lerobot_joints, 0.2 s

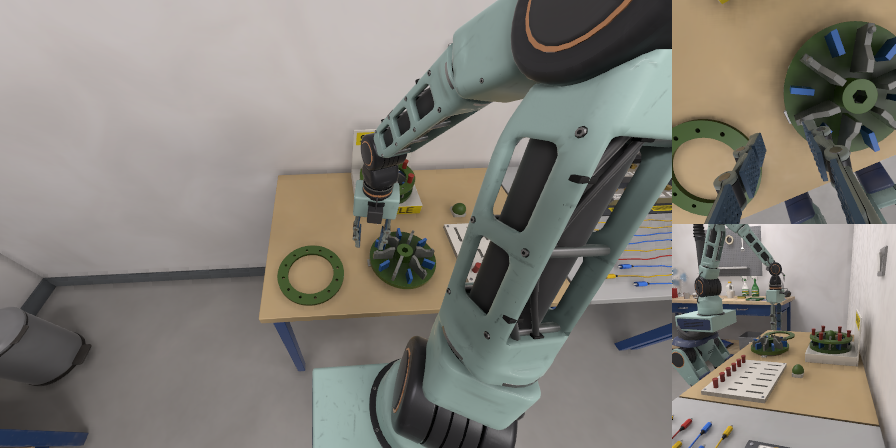R joints 24 18 30 126 -15 39 28, 403 15 908, 0 -1 -100, -19 -98 1, 48. Torso joints 330. Base. Camera -3 130 1463, 65 -4 -76, -6 -100 0
{"j1.pos": 24.5, "j2.pos": 17.8, "j3.pos": 30.4, "j4.pos": 126.2, "j5.pos": -15.1, "j6.pos": 39.3, "j7.pos": 27.7, "grip.pos": 35, "t1.pos": 330.2, "forward.pos": 0.0, "left.pos": 0.0, "turn_left.pos": 0.0}

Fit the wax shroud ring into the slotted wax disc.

{"j1.pos": 18.0, "j2.pos": 15.1, "j3.pos": 31.1, "j4.pos": 130.8, "j5.pos": -13.1, "j6.pos": 36.9, "j7.pos": 39.0, "grip.pos": 35, "t1.pos": 330.2, "forward.pos": -0.1, "left.pos": -0.1, "turn_left.pos": 0.0}
